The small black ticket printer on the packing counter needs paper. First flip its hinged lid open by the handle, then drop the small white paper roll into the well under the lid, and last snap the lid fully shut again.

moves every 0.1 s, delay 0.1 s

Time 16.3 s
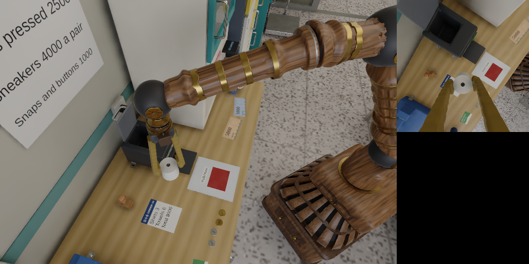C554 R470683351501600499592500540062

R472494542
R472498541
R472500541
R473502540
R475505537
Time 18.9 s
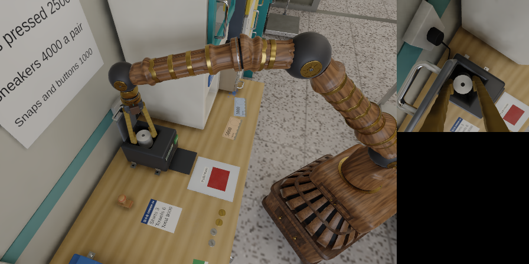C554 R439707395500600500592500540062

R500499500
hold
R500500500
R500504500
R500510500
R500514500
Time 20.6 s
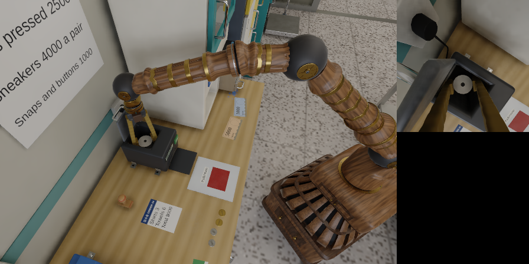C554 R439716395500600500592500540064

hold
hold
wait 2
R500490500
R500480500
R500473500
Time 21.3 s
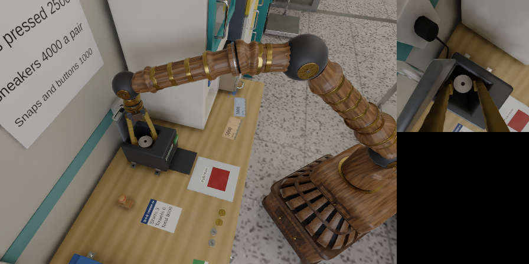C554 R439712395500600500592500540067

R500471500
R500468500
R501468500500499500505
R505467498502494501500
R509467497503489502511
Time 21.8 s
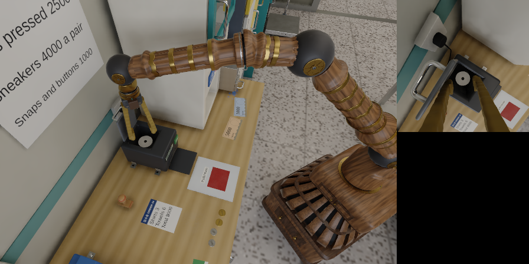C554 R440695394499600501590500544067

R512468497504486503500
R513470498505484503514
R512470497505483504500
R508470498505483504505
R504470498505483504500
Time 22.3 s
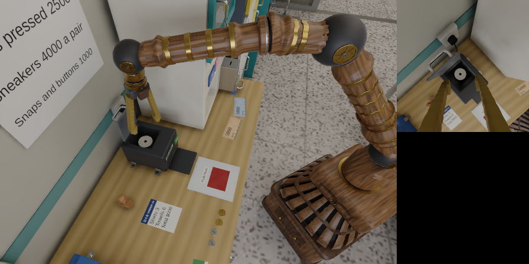C554 R446680393492599507575501566084

R499470500504483504504
R493469502503483504500
R487468504503483504503
R479472506503483504500
R469478509503483504500
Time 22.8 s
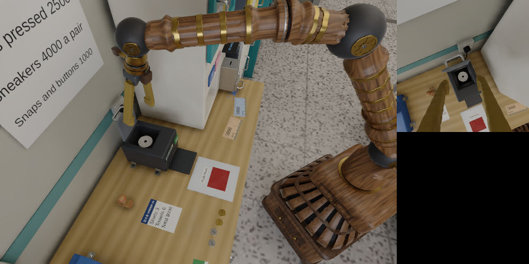C554 R440662394480598510546501589094

R460489512502486504500
R455499513502489503500
R460512512501493503500
R471522509500496502500
R483524505500498502500
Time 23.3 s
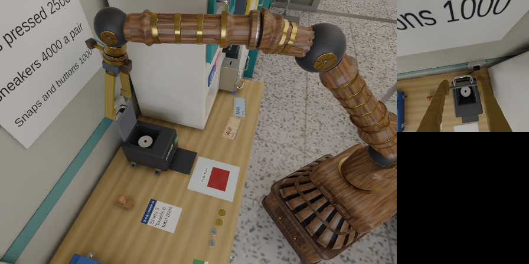C554 R420663400475596507529500596094

R492525502
R496521501
R497518501
R498510500
R499503500
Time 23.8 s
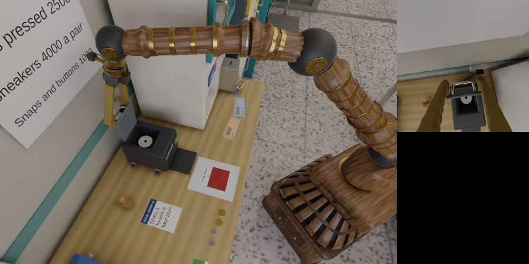C554 R417674401474596508529500596094

R500500500
R500499500500500500480
hold
hold
hold
hold
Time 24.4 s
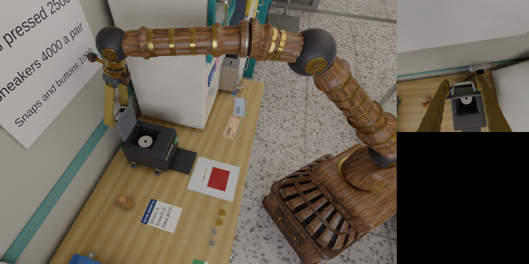C554 R417674401474596508529500596083

hold
hold
hold
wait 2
R509499497501500501500
R519499494501500503500
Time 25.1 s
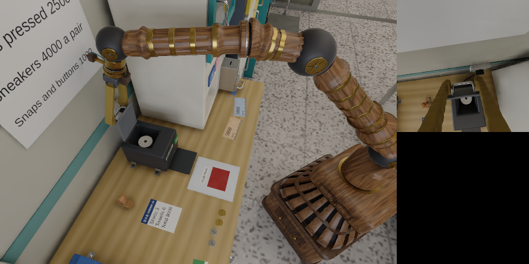C554 R417674401474596508528500596079

R528502491502500504500
R532506490502500504500
R533511490501500504500
R532516490501500504500
R530520491501499504500
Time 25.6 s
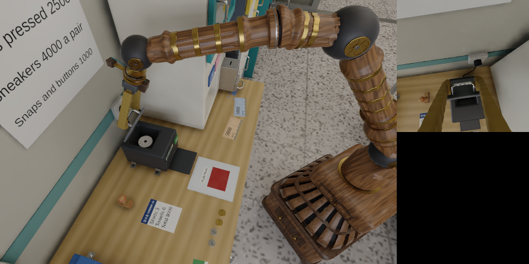C554 R433677397465593510529500596080

R527523491501499504500
R523526493501500504500
R520528494501500503500
R514525495501500502500
R510521497500500501500
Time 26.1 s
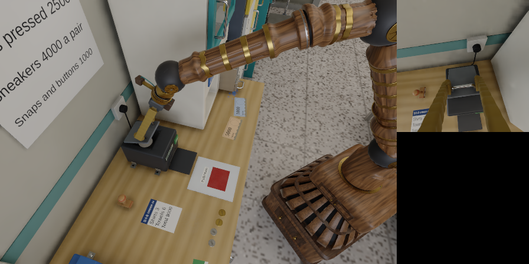C554 R445691393456589513528500596079

R506516498500500500500
R504513498500500500500
R503507499
hold
hold
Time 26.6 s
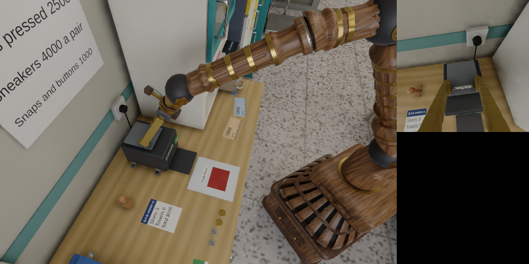C554 R446697392454588513528500596079

R503504499500500500520
hold
hold
hold
hold
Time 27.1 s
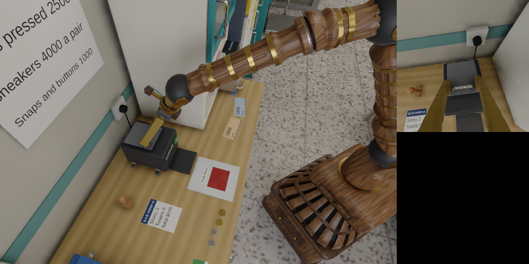C554 R447698392454588513528500596084

hold
hold
hold
R502496500
R505489498
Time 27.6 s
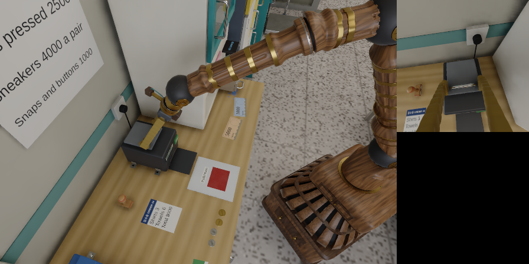C554 R448697392454588513528500596099

R511480496
R517471495
R524468493
R529468491
R529473491
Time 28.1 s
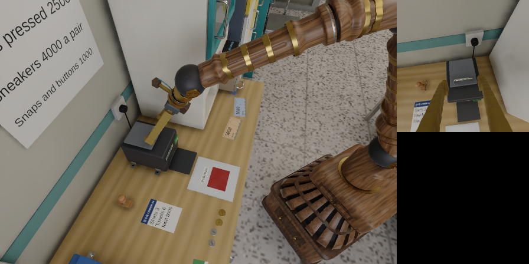C554 R458683389454588513528500596099

R525479493
R518485495
R511490497
R506494498
R504497499
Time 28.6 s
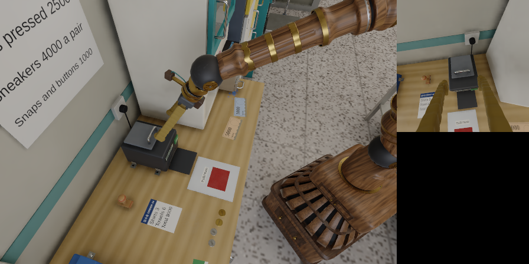C554 R467675386454588513528500596099

hold
hold
hold
hold
hold
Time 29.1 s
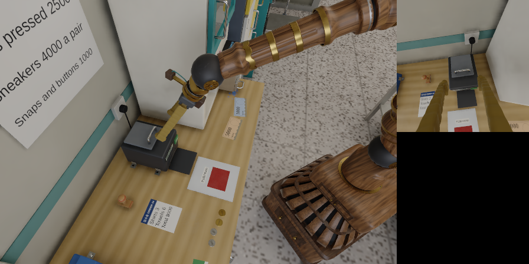C554 R468675386454588513528500596099

hold
hold
hold
hold
hold
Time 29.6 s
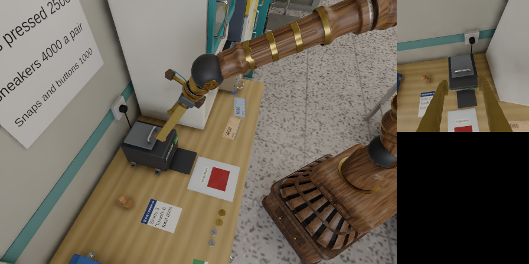C554 R468675386454588513528500596099

done
